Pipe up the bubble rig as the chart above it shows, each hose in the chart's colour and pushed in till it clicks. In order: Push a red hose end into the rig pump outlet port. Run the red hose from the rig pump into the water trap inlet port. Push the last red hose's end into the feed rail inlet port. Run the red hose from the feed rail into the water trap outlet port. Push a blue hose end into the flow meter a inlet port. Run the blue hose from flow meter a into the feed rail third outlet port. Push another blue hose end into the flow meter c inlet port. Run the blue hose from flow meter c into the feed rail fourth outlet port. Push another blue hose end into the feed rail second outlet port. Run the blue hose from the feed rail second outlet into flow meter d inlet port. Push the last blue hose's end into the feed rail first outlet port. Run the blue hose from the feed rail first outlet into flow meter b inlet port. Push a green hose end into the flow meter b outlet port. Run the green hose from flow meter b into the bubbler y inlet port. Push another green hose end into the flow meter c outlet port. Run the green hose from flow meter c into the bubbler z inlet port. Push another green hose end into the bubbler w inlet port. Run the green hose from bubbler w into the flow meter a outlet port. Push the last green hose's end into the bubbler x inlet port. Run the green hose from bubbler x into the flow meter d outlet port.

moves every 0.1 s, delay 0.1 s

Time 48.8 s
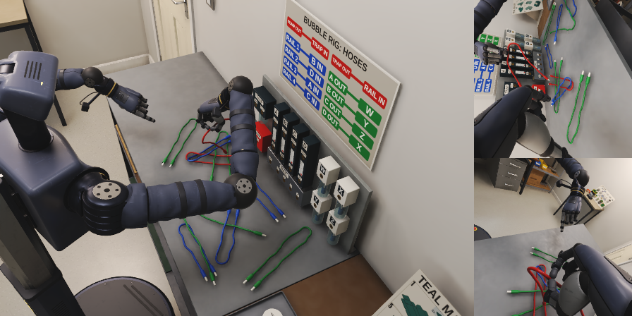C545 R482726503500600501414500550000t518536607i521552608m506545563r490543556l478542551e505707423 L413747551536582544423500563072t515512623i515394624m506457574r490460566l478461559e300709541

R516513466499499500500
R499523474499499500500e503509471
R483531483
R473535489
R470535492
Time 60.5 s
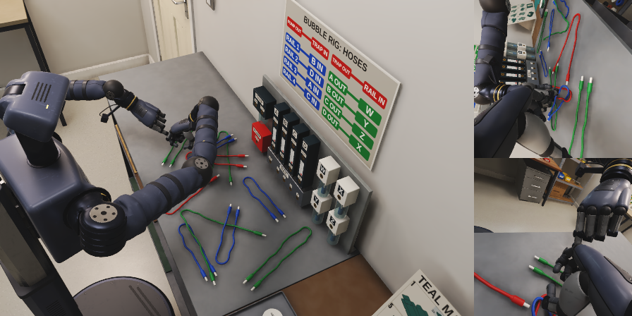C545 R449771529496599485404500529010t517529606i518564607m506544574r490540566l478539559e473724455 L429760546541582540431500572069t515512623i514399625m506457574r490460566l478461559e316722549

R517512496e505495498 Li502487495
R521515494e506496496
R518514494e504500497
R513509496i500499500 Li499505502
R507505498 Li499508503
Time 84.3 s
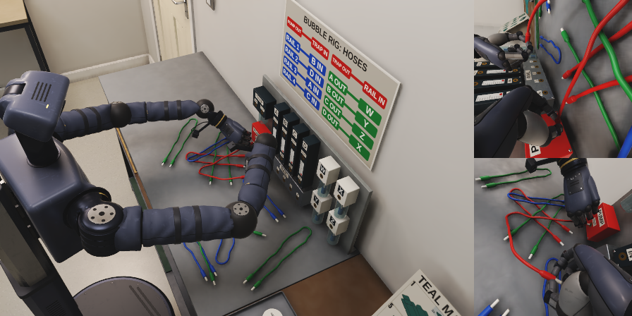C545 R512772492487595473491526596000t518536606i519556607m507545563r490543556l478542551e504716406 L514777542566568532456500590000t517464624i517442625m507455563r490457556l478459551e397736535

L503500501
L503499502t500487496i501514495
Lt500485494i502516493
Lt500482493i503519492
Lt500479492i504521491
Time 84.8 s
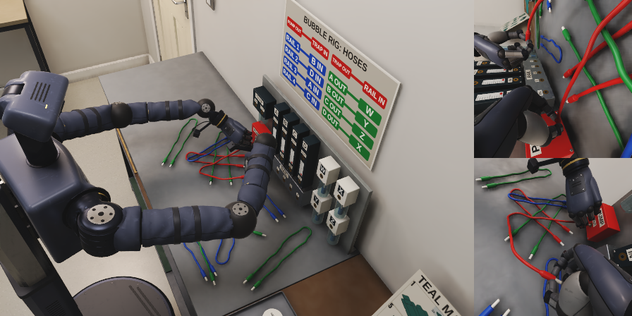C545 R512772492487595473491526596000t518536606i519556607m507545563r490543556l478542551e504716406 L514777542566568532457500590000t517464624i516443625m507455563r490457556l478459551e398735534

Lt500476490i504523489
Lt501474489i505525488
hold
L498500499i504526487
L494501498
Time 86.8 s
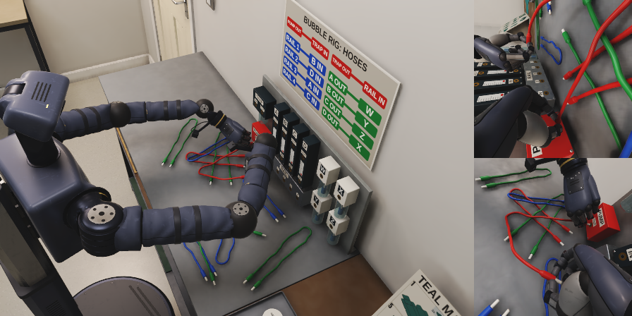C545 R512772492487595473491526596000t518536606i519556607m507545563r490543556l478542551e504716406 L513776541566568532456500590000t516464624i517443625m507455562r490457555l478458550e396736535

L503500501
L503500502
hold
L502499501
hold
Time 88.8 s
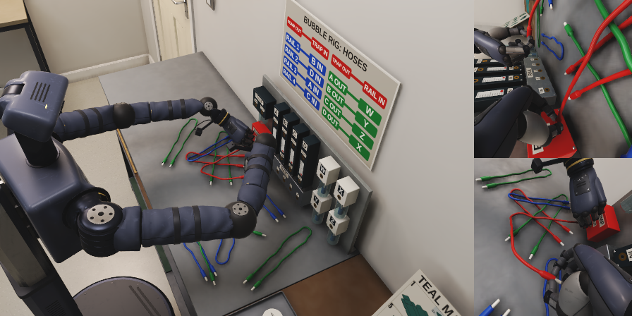C545 R512772492487595473491526596000t518536606i519555607m507545563r490543556l478542551e504716406 L516776543566568531457500590000t518462624i516443625m507455563r490457555l478458550e401734532

hold
R501501501
Lt500476489i505524488
L501500503t500492497i502509497
L499500501t500501500i500499500
L498501501t500502500i500498500
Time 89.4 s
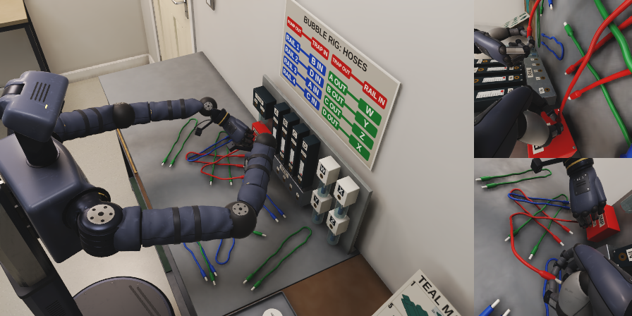C545 R512772492487595473491526596000t518536606i519555607m507545563r490543556l478542551e504716406 L516776543566568532457500590000t518463624i516442625m507455563r490457555l478458550e400734532

L498501500t500503500i499497500
Lt500503500i499497500
Lt498505500i499495500m500502503r500502504l500502503
L497496499t498505500i500497500m500501503l501503504
L495493498t498503500i500498500m500501507r500502507l500501504
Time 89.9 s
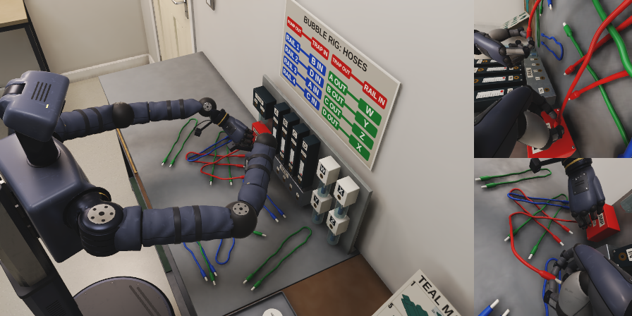C545 R512772493487595473491526596000t518536606i519555607m507545563r490543556l478542551e504716406 L515776543566568532456500590008t517470624i515436625m507456565r490458559l478460553e398735534

L494491497m500499505r500500504l501502503
L494491497t499501500m500500503r500500502l501502503
Lm500500502r500500502l501501503
L499498499m500500502r500500502
Lm500500502r500500502
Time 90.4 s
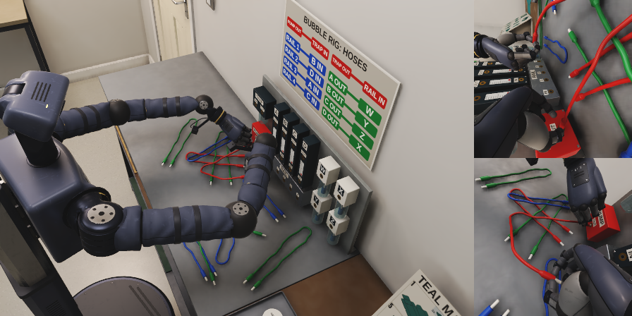C545 R512772493487595473491526596000t518536606i519555607m507545563r490543556l478542551e504716406 L513772542566568532456500590010t516471624i515435625m507456571r490459564l479462558e395734537

Lm499500502r500500502l500500501
Lm499500502l500500501
L500501500t500498500i500501500m500500502r500501501
L501505500t500493498i501507498m500500501r500501500l500499500
L501510499t500499500i500501500m500500501l500499501
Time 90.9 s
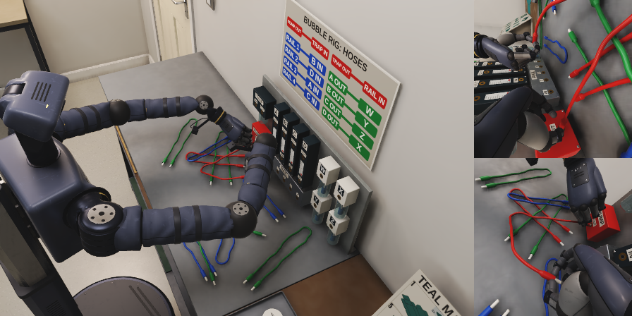C545 R512772493487595473491526596000t518536606i519555607m507545563r490543556l478542551e504716406 L513773542566568532456500590007t516469624i516438625m506457574r490460566l478461559e396735536

L501511499t500492498i501508498m500500499r500500499l501500500
L501509499t502482494i503517494m500500497r500500497l501500497
Lt500499500i500501500m500499500r500500501l501500500
L500502500t499509503i498491503m500500502l500500501
Lt499510503i498490503m500500502r500500502
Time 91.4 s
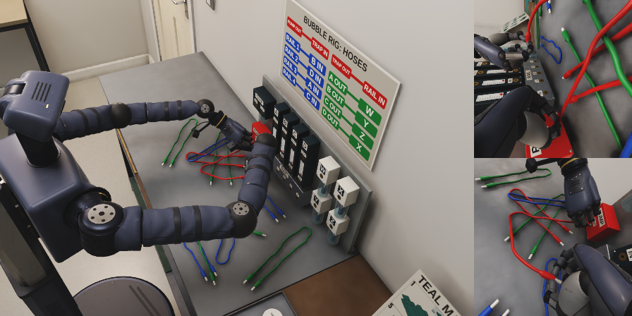C545 R512772493487595473491526596000t518536606i519555607m507545563r490543556l478542551e504716406 L513777542566568532456500590000t516463622i517443624m506456573r490460565l479461558e396736535

Li498495501
Lt500495500i500504500
L500498500t500492500i501506500
Li501506500
Lt500494500i501506500
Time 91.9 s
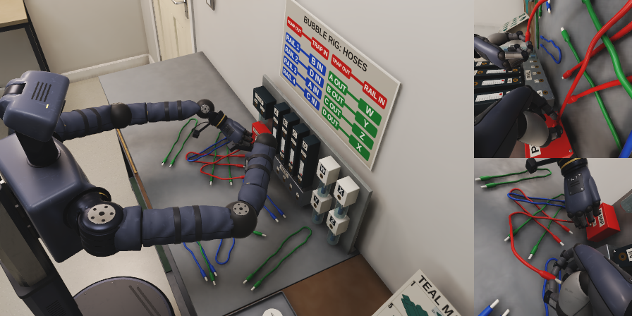C545 R512772493487595473491526596000t518536606i519555607m507545563r490543556l478542551e504716406 L513777542566568532456500590001t515465625i516441626m506456574r490460566l479461559e396736535

L500499500t500499500i501506500
Lt500495498i500505498
L501500500t500490496i501508496m500500497r500500497l500500498
Lt500488497i501510497l501500497
Lm500500497r500500497
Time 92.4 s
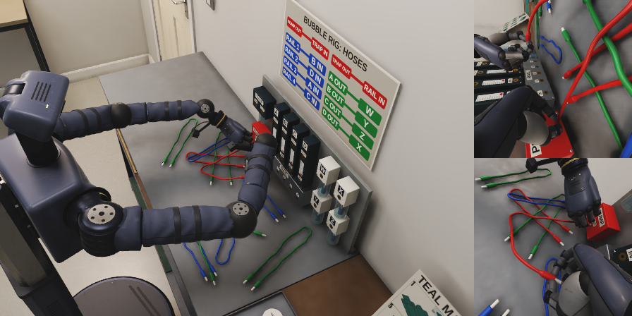C545 R512772493487595473491526596000t518536606i519555607m507545563r490543556l478542551e504716406 L514777542566568532456500590000t515463625i516443626m506456572r490460564l479461558e397736535

Lm500500497r500500497l500500498
L502500501r500499498l500499499
L504500502t500489497m500500499
L504500503m500500501r500499501
L505500503l500500501
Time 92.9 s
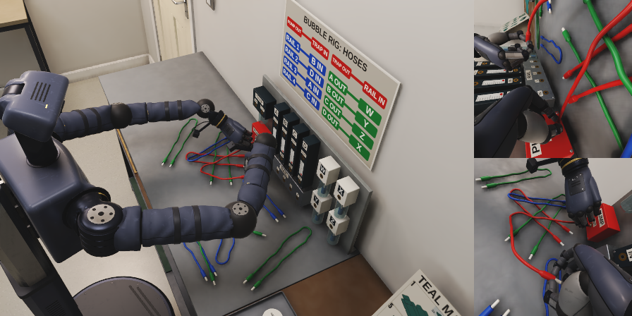C545 R512772492487595473491526596000t518536606i519555607m507545563r490543556l478542551e504716406 L514777542566568532457500590000t516463625i516444626m506456569r490459562l479460556e397736534

L506500503t500489497i502511497
L506500504
Lt499488496
hold
hold
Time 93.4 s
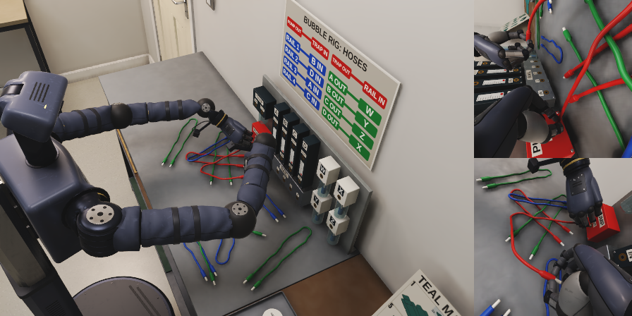C545 R512772492487595473491526596000t518536606i519555607m507545563r490543556l478542551e504716406 L514776542566569531457500590000t517463625i517444627m506456570r490459562l479460557e398736534

hold
L506501504
hold
L507501504
hold
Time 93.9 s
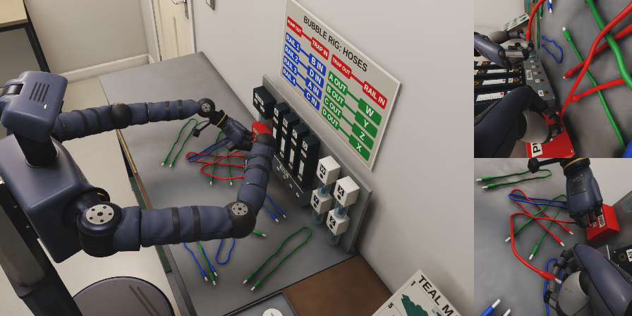C545 R512772492487595473491526596000t518536606i519555607m507545563r490543556l478542551e504716406 L514776542566569531457500590000t518463625i517444627m506456570r490459562l479460557e398736533

hold
hold
Lt497486496i501513495
Lt497485496i502514495
Lt497484495i503516494
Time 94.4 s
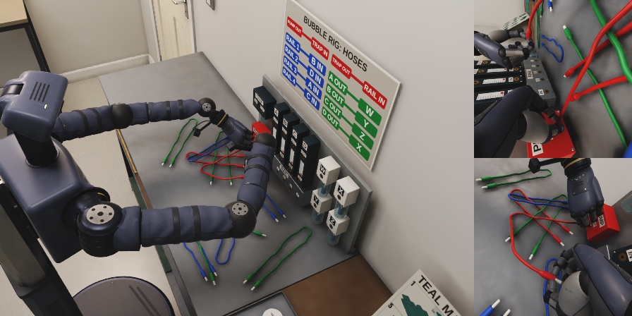C545 R512772492487595473491526596000t518536606i519555607m507545563r490543556l478542551e504716406 L515776542566568532457500590000t519463625i516443627m506456570r490459562l479460557e399735533

L505502504
L505501505t497482494i502518494m500500499r500500499l500500499
L506501506i502520493
L508501506t497481493i503521492
L509501506t497481493i504523491m500500499r500500499
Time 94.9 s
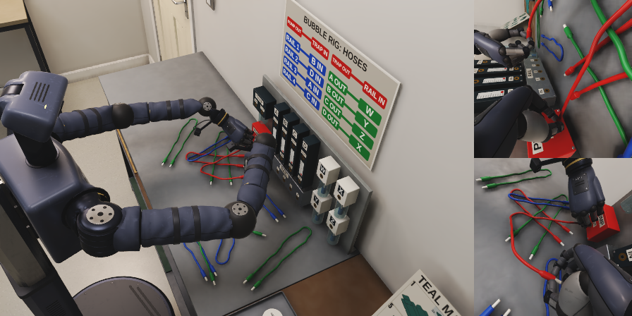C545 R512772492487595473491526596000t518536606i519555607m507545563r490543556l478542551e504716406 L515776543566569531457500590000t520461625i516443627m506456569r490459562l478460556e400735532

L509502506t497479492i504524490
L509503507t497478491m500500499l501500499
L505507505t500488495i501514494
L502507505t501494498i499508497
Lt501495498i499507497m500500501r500500501l500500501
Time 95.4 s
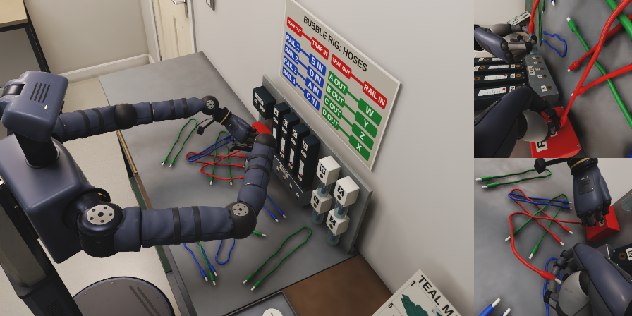C545 R512772492487595473491526596000t518536606i519555607m507545563r490543556l478542551e504716406 L518775544566568532457500590000t515456624i518447626m506456568r490459561l479460555e403733530

Lm500500502
L501506503
Lr500500501l500500501
Li501509497
L499505503t501498499i500506498m500500501
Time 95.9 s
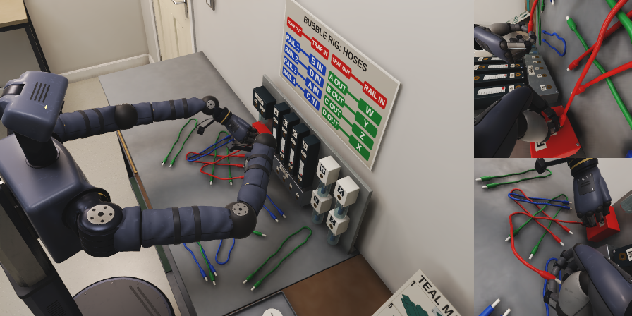C545 R512772492487595473491526596000t518536606i519555607m507545563r490543556l478542551e504716406 L518775544566568532457500590000t514456623i517446626m506456570r490459562l479460556e403733530

L498505502t501506500i500498499m500500502r500500502l500500502
L498505501t501513501i499491500m500500504l500501503
L498505501t501514501i499490500r500500502
Li499490500r500500502
Li499495500
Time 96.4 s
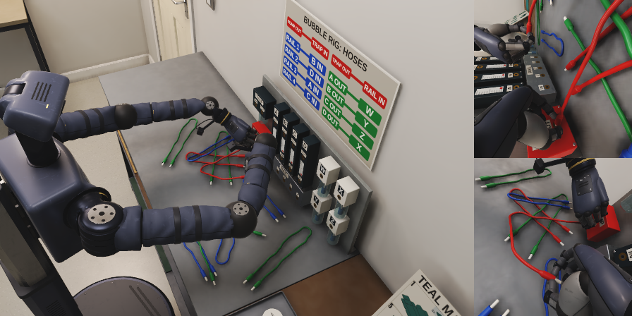C545 R512772493487595473490526596000t518536606i519555607m507545563r490543556l478542551e504716406 L517776545566568532456500590008t515469624i515437626m506456574r490459565l478461559e402734531

Lt500501500i500499500
Li500501500
hold
Rt503514494
L498498499
L496497498
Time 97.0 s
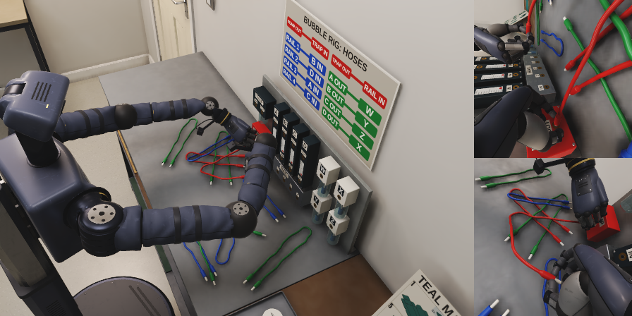C545 R512772493487595473490526596000t519536606i519555608m507545563r490543556l478542551e504716406 L517776544566568532456500590011t515471624i515435625m506456574r490459566l478461560e402734531

L493495496e490498511
L491492495
L491491495
L493494496
L496497497
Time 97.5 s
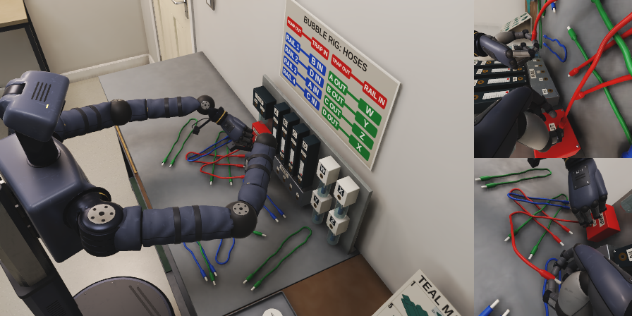C545 R512772493487595473491526596000t519536606i519556608m507545563r490543556l478542551e504716406 L514773542566568532456500590011t515471624i515435625m506456574r490459566l478461560e397733536

hold
hold
hold
L500503500t500499500i500502500
L500505500t500496499i500504499
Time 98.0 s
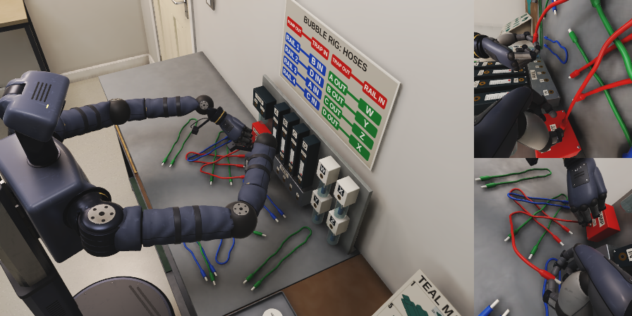C545 R512772493487595473491526596000t519536606i519556608m507545563r490543556l478542551e504716406 L513772542566568532456500590011t515471624i515435625m506456574r490459566l478461560e395733537

L501509500t501488497i502512496m500500497r500500498l501499498
L501510500t500497499i500503499m500501500r500501500l501500500
L501508500t501493498i501507498m500500498r500500498l500500499
L501505500t500506502i499493502m500500502r500500501l500500501
Lt500499500i500500501m499500500r499500500l500500499
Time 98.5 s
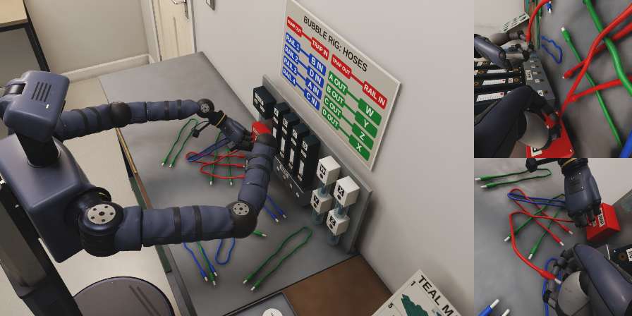C545 R512772493487595473491526596000t519536606i519556608m507545563r490543556l478542551e504716406 L514777542566568532456500590000t516463622i516444623m506456573r490460565l479461559e396736535

Lt499507502i499493502m500500501r500500502l500500501
Lt499504501i499496501r500500501
Lm500500501
hold
Lt500499500i500501500
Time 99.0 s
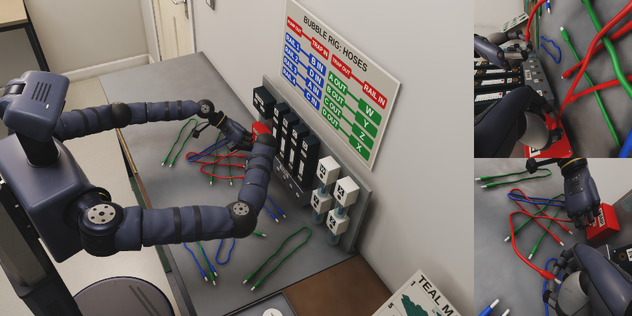C545 R512772493487595473491526596000t519536606i519556608m507545563r490543556l478542551e504716406 L514777542566568532456500590008t515469624i515437625m506456574r490460566l479461560e397736535

Lt500495500i500505500
L499499500
Lt500496500i500505500
Lt500496500i501505500
Lt500496500i501506500
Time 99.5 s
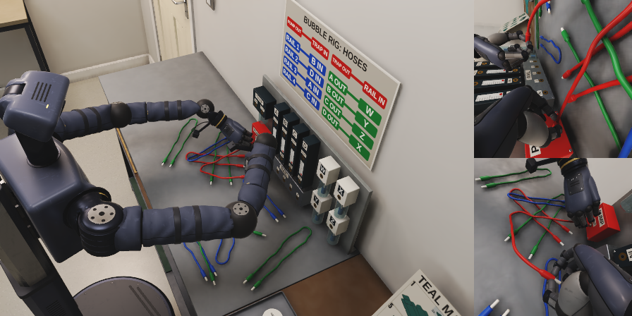C545 R512772493487595473491526596000t519536606i519556608m507545563r490543556l478542551e504716406 L513777542566568532456500590001t515465624i516442626m506457575r490460566l479461560e396736535

Lt500499499i500503499
Rt501514493 L500500500t501495498i501506497m500500498r500500499l500500499
Lt501490498i502510497m500500497r500500497l501500497
Lm500500497
L501500500m500500497r500500497
